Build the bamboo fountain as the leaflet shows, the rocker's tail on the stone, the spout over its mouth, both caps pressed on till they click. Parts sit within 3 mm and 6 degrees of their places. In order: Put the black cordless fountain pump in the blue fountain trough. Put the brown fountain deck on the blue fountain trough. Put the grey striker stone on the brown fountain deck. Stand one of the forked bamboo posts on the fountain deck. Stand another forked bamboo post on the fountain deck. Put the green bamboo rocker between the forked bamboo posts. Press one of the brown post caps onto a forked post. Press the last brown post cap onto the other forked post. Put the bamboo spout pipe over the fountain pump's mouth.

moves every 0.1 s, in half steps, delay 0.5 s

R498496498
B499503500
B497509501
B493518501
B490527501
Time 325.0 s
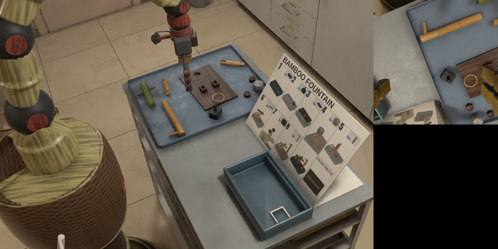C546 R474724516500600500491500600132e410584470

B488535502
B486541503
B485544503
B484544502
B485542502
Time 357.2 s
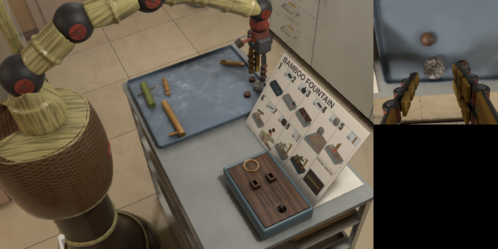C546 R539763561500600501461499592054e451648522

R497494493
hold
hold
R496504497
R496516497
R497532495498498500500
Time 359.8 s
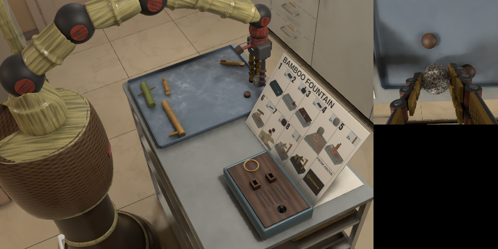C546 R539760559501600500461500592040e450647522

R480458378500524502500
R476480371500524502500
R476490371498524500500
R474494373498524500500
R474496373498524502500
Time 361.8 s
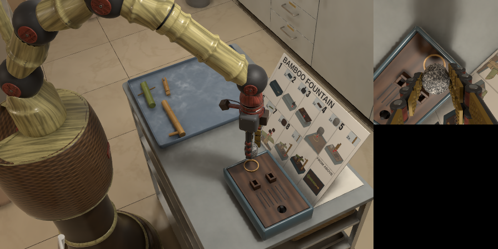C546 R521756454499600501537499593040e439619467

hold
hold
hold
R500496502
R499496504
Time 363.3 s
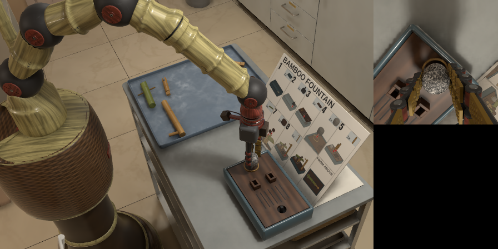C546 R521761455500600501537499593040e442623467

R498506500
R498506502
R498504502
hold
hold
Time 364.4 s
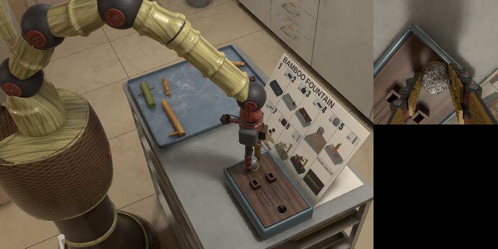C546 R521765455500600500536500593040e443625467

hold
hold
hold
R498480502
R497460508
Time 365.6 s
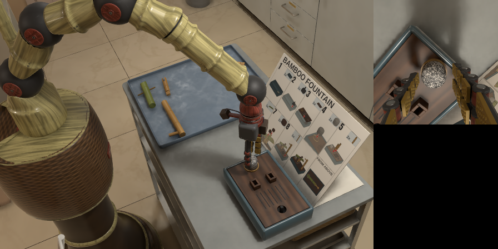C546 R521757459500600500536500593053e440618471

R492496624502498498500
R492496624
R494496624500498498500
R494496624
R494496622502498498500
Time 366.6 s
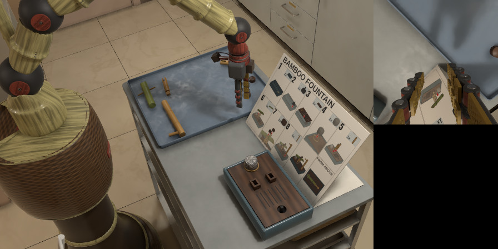C546 R518753527503600498534501594037e437618505

R494496622
R494496622500498498500
R494496624500498498500
R492496624
R493500618502498498500
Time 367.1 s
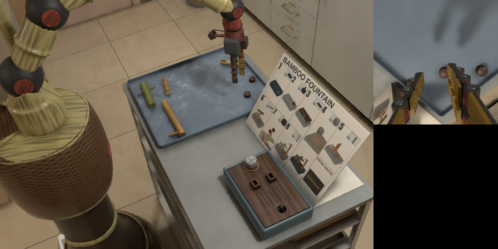C546 R517754557503600499532500595037e436624522

R494522598
R495546572502498498500
R497552536
R499542508
R499520494
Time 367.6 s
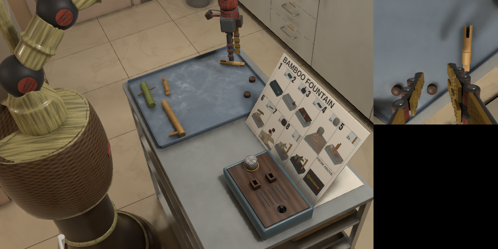C546 R515753590504600498530501595037e435636539

hold
hold
hold
hold
hold
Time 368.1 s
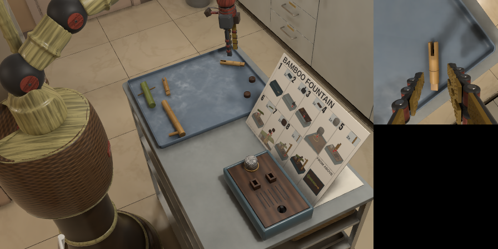C546 R515765604505600498529500596037e437648546

hold
R497496493
hold
R497496493
hold
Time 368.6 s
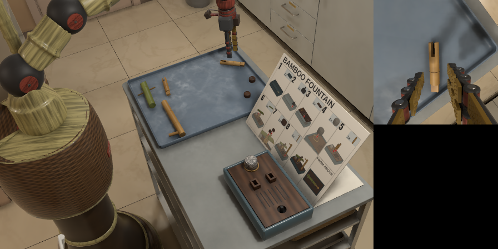C546 R515765604505600499529500596037e437648546

hold
R496510497500502500500
R496524497
R497542495500502500500
R498548498500502500500
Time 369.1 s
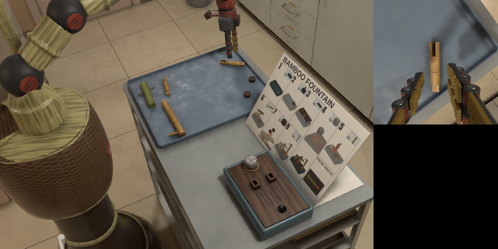C546 R515765603505600499529500596037e437647545

R497542495
R498526498500500498472
R498510498500500498500
hold
hold
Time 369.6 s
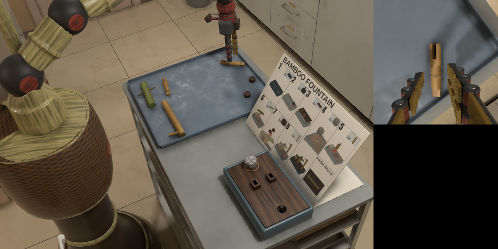C546 R515773603505600498531500595037e438653546

R496496497
hold
hold
hold
hold
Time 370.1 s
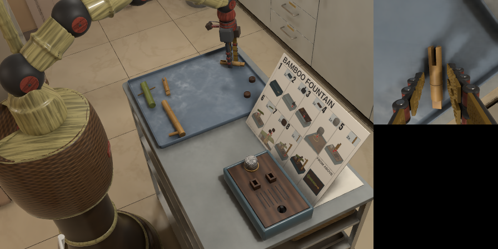C546 R515778603505600498531500595026e438656547

R499478496
R499454496
R499418490502502502500
R498398475503506507500
R502396444506516517500
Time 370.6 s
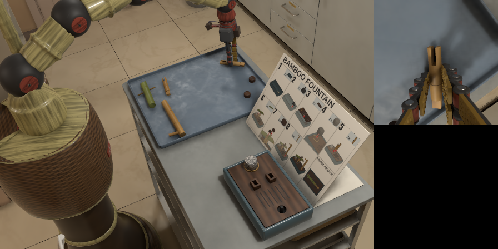C546 R515778603505600498531500595019e438656547

R503414411510526528500
R505446385517534537500
R509472372524540542500
R508488366528542543500
R508490366531544539500
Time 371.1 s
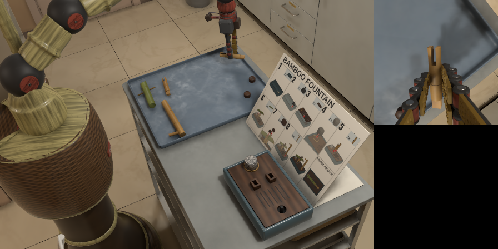C546 R515761600503600500534499594019e437642541

R505490367534546533500
R505490367536546530500
R508488366539548526500
R510490366539550524500
R509490368540550518500
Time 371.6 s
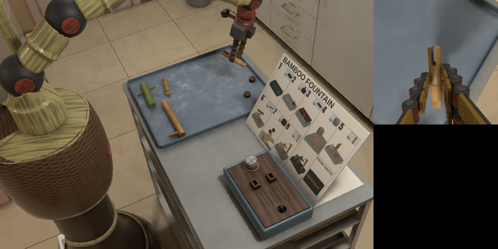C546 R518751569474594522563499578019e449638515

R511492368540552514500
R511490368539554510500
R511490368540556506500
R511490368538558502500
R512492366537558497500
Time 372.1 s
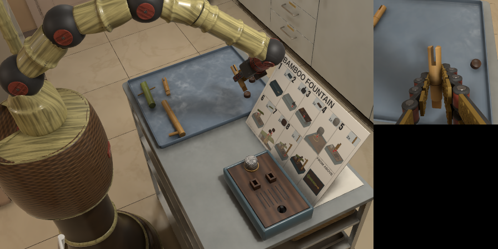C546 R520749535472572564590498543019e453639483

R513492369533560495500
R513492369531564492500
R513492369528566490500
R511494368526566488500
R513492369522566487500
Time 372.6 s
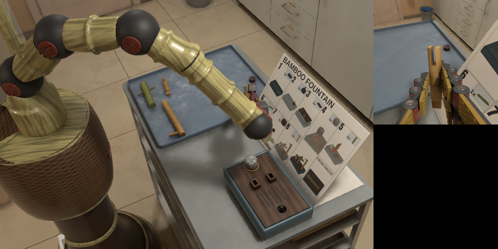C546 R524748500508542590600497492019e448641453

R513494371516562486500
R511498382510548489500
R508506402507530495500
R505518438502514498500
R502526472
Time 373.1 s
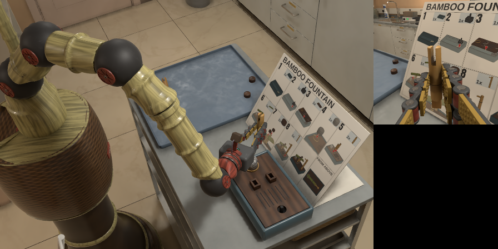C546 R529746460566513574575499434019e438645434

R501520496500502500500
hold
hold
R495496503
hold
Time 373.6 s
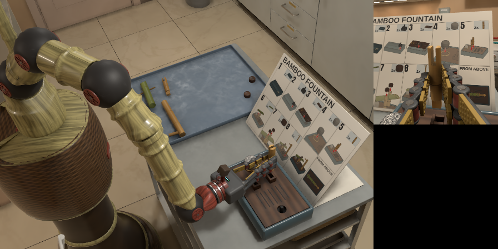C546 R531750438583506556556500417019e435652425

hold
R497496504
R497496506
R497496506
hold
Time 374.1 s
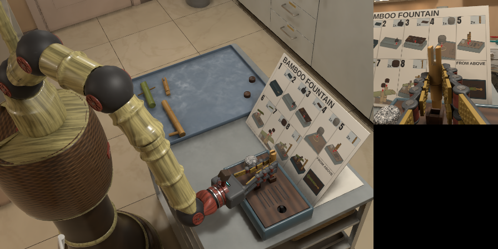C546 R531751438583506556556500417019e435653425

hold
hold
R497500504
R495504505
R495506505502498498500
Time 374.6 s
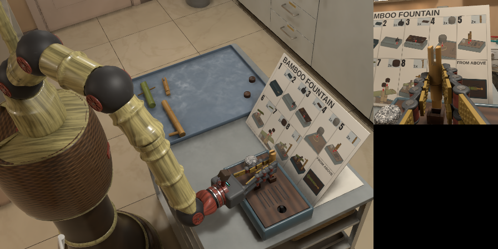C546 R531751438583506556556500417019e435653426

R497504504
R498502502500500500500
R498502502
R498504502
R498506502
R498508502
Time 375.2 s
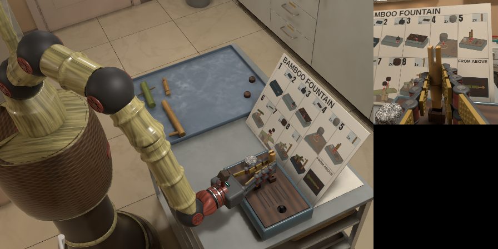C546 R531752439582505556557500418019e436655425

R498508502
R498508502
R498508502
R498508502
R498506502
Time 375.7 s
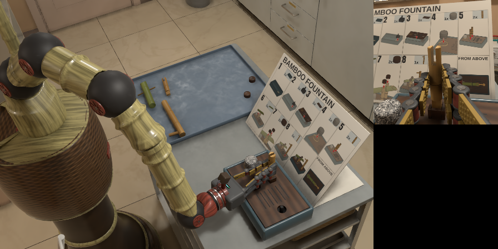C546 R531755439582505556556500417019e436657425

R498504502
hold
hold
R497500504500500500513
Re509500493
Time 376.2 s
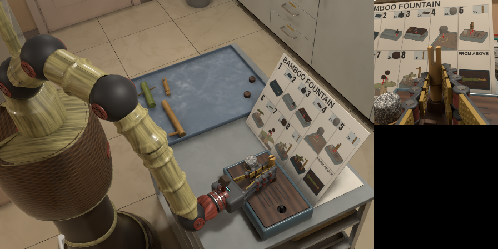C546 R531758439582505556556500417019e437659425

hold
hold
hold
R496494501498500500500
R496494501
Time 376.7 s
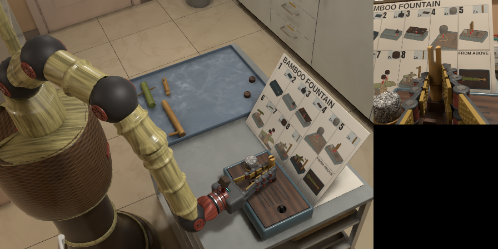C546 R531758439582504556556500417019e437660424

hold
hold
hold
R498496502
hold
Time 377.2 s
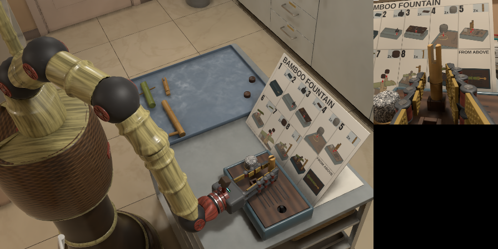C546 R531758439582505556556500417032e437659424

R496494501
hold
R498494502
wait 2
R483488493
R468476483
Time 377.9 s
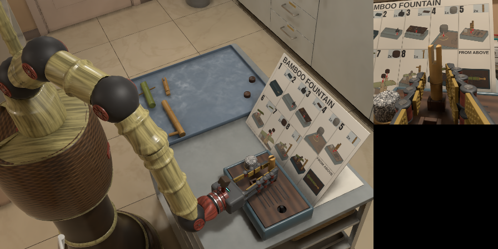C546 R531758439582505556556500417032e437659424

R461444476502496502500
R462418486501490506500
R461406520502476516500
R456418566504460527500
R447446599500448538500
R438476616498442544500
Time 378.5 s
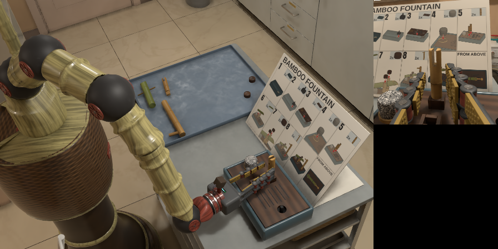C546 R526753436582505557557501418032e434654422

R433492624491442547500
R431498623485444546506
R430498621479446543500
R428498621474448541500
R428498619468450536500
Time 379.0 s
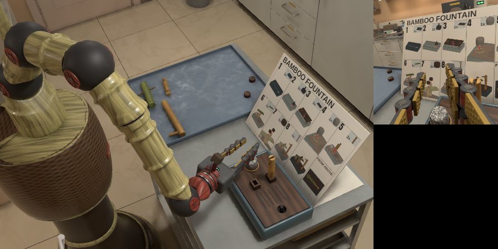C546 R513737452554523581579519441032e430632428

R430498619465452531500
R432498619460456526500
R430498619456460522500
R432498617456462514500
R432498615456462508500
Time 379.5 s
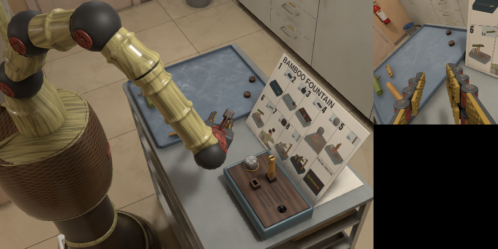C546 R493738486496554584586545475038e434619448

R432498615458464500500
R434498616458468494500
R433496613461470488500
R435496612464470483500
R437496610469472477500
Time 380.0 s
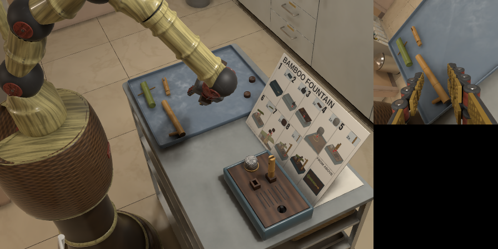C546 R478738513465576554586550485038e431607478

R437498610473472476500
R438500608478472472500
R440510608484472469500
R447536597491474468500
R454566582496476469500
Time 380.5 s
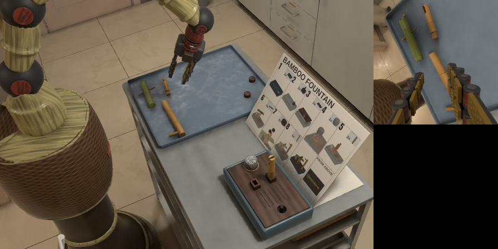C546 R459739547468594510595532497038e417598507

R470590550500482476500
R486598524502488484500
R495582503503492492500
R499556496
R499524494
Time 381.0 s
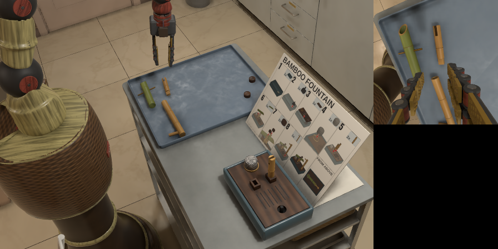C546 R446746571493600494598508516038e402598528

hold
hold
hold
hold
R501498496
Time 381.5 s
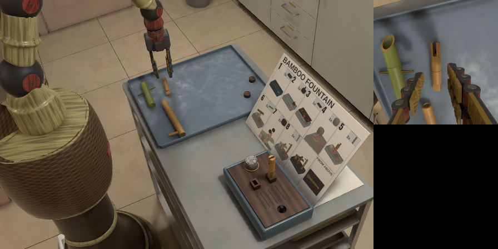C546 R444765575500600494597501522038e405608537

R501500494
R501498494
hold
hold
hold
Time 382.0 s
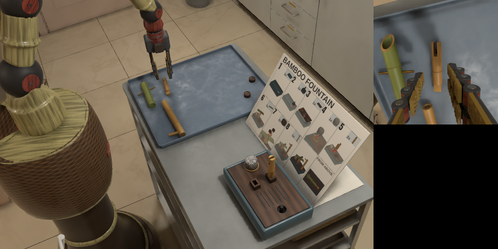C546 R445765575500600495597501522038e405607536

R498510500500500498500
R496526499
R496544499500502498500
R498550500
R496542497
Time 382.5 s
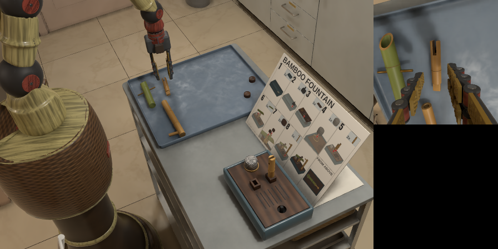C546 R445765574501600495598501522038e405608536

R498526498502500500472
R498510498
R499502496
R498498498500500498500
R498498498
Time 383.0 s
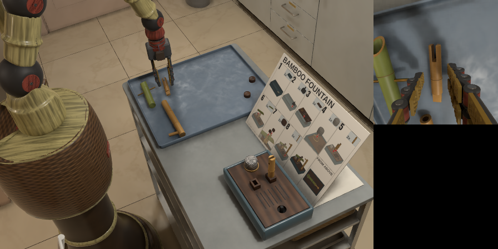C546 R445777575501600495598500521038e409615541

hold
hold
hold
hold
R498478498
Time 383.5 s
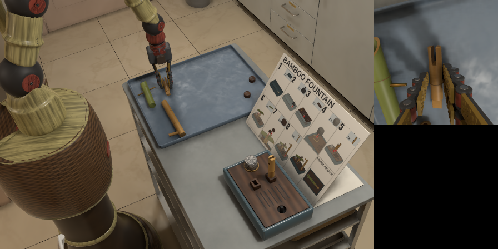C546 R445778575502600495598499521019e410616541

R498456498
R501424492500500502500
R505404481499504506500
R521400455498512514500
R535414424497520522500
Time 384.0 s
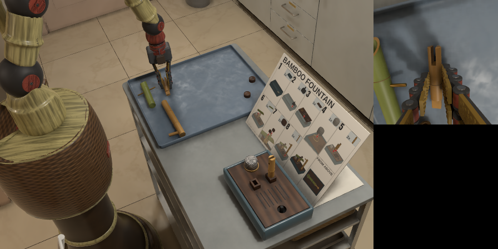C546 R445776575502600495598499521019e409615541

R547444402502526531500
R553470388507530537500
R554488383513532538500
R556492383519532535500
R553492385528532530500
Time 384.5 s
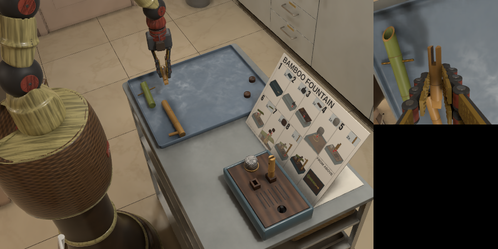C546 R449755566493600495599507514019e407602528

R553490385535532525500
R553490385540534518500
R555492385543536510500
R555492385548536503500
R557492385549538495500
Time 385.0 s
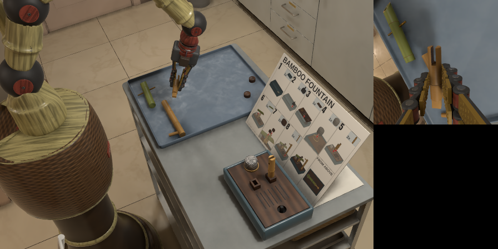C546 R464751536463592515592539490019e426606505

R559492385548542487500
R559492385548544479500
R559492385545546470500
R559494387540550463500
R561492388533554456500
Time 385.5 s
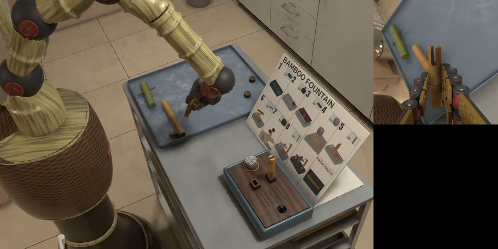C546 R479749506468572562583553482019e437616471

R559492387527556451500
R559492389520558448500
R558494391514560447500
R558494391504562448500
R556494393499558453500
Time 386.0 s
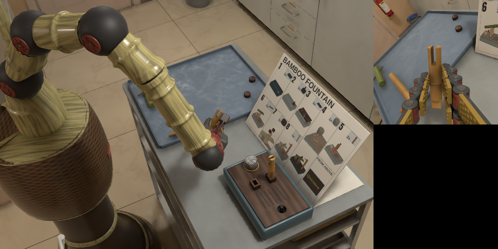C546 R498747473524540589585536461019e434629440

R549498402497546465500
R542506417497530479500
R528520448497516490500
R513528478
R502520500
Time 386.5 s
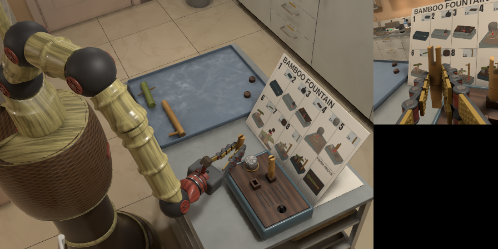C546 R513746443575510565565505424019e428642424

R499504506
hold
hold
hold
hold
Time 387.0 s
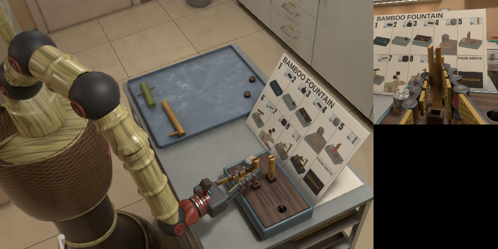C546 R519751432582505557557500418019e429652419

R497496504
R497496508
Re510498497
hold
hold
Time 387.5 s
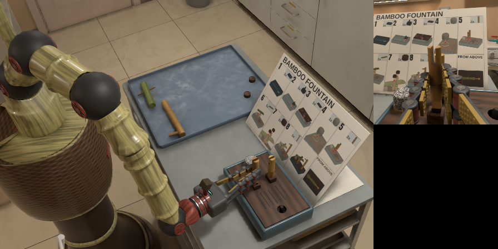C546 R519751433582505557557500418019e429652419

hold
hold
R496500501
R496504501500502498500
R496504499
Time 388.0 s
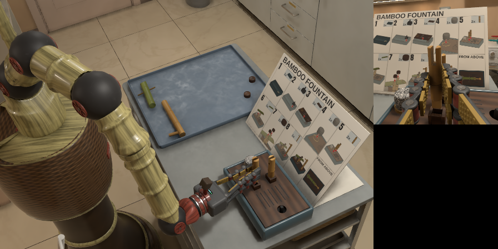C546 R519751433582505557557500418019e430651419

R498502502
R498502502
R498506502
R498508502
R498508502
R498508502
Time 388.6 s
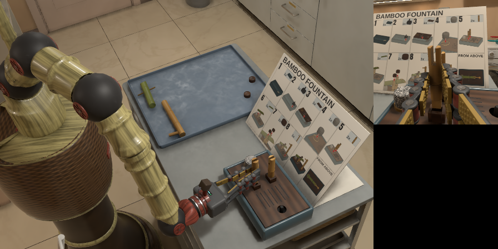C546 R518753433583505556556500417019e430653419

R498508502
R498506502
R498506502
R498508502
R498506502
